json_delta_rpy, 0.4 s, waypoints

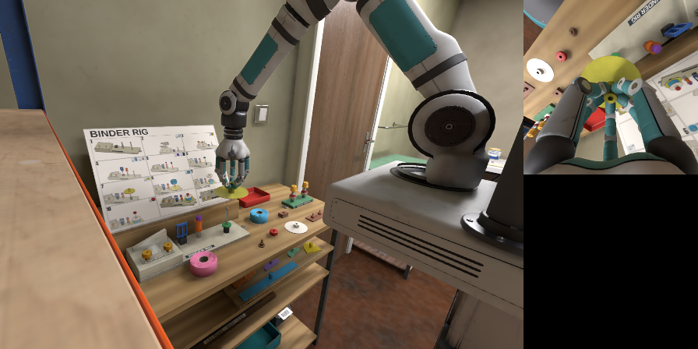R 557 119 179, 0 -1 -100, 100 -4 0, 17, tips 0 -16 146, 15 -5 146, 9 13 146, -10 13 147, -16 -5 146. Base. Camera -32 563 458, 68 -66 -31, -68 -73 7

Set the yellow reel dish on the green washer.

{"arm": {"position": {"x": -8.7, "y": 25.7, "z": -22.7}, "rotation": {"roll": 0.2, "pitch": 0.4, "yaw": 1.8}, "grip": 0.01, "thumb": {"thumb_x": 0.0, "thumb_y": 10.7, "thumb_z": -5.2}, "index": {"index_x": -13.5, "index_y": 4.7, "index_z": -8.1}, "middle": {"middle_x": -9.7, "middle_y": -11.2, "middle_z": -8.0}, "ring": {"ring_x": 10.6, "ring_y": -12.8, "ring_z": -9.4}, "little": {"little_x": 14.9, "little_y": 3.5, "little_z": -8.1}}, "base": {"forward": 0.1, "left": -0.1, "turn_left": 0.0}}
